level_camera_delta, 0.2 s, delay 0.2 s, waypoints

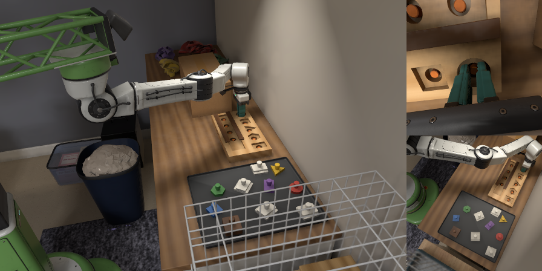R 126 813 1339, 0 100 0, -23 0 97, 14. Base. Camera 852, -4 57 82, 100 7 0

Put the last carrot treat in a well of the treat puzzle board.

R500500500500499500503 B500500500
